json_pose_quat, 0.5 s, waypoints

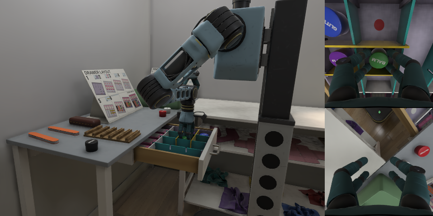R 342 -314 219, 0 0 -100, 66 75 0, 46, tips 19 -31 131, 19 32 131, -19 31 131, -19 -31 131. L 247 -14 37, 0 0 -100, -8 100 0, 31, tips 19 24 131, 19 -24 131, -19 -24 130, -19 24 130. Base. Camera -50 875 384, 42 -88 -21, -90 -44 2
{"right": {"position": [0.342, -0.314, 0.219], "rotation": [0.000, -0.354, -0.935, 0.001], "gripper": 0.046, "thumb": [0.019, -0.031, 0.131], "index": [0.019, 0.032, 0.131], "middle": [-0.019, 0.031, 0.131], "ring": [-0.019, -0.031, 0.131]}, "left": {"position": [0.247, -0.014, 0.037], "rotation": [0.001, -0.040, 0.999, 0.000], "gripper": 0.031, "thumb": [0.019, 0.024, 0.131], "index": [0.019, -0.024, 0.131], "middle": [-0.019, -0.024, 0.130], "ring": [-0.019, 0.024, 0.130]}, "base": [0.000, 0.000, 0.000]}

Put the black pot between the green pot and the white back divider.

{"right": {"middle": [-0.019, 0.032, 0.131], "ring": [-0.019, -0.032, 0.131]}, "left": {"position": [0.256, 0.002, 0.068], "gripper": 0.035, "thumb": [0.019, 0.028, 0.131], "index": [0.019, -0.028, 0.131], "middle": [-0.019, -0.027, 0.131], "ring": [-0.019, 0.028, 0.131]}}
